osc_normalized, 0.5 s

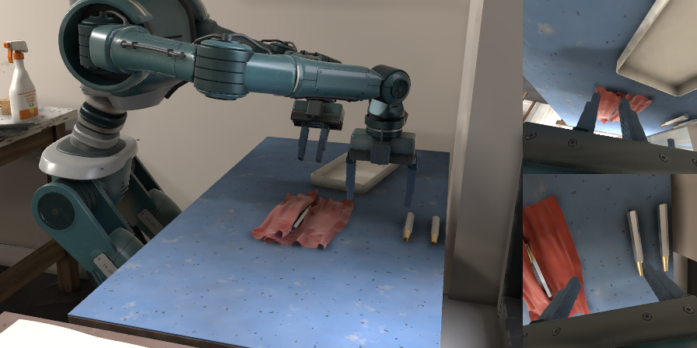R 563 -241 71, 0 4 -100, 99 -14 0, 94. L 420 -13 74, -11 -57 -81, 98 -18 0, 30. Base. Camera 502 -1342 475, -13 94 -32, 99 15 1

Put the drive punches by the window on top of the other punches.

[0.380, 0.066, -0.050, -0.044, 0.007, 0.011, -0.74, -0.007, 0.017, 0.004, -0.006, -0.003, -0.011, 0.46, 0.000, 0.000, 0.000]
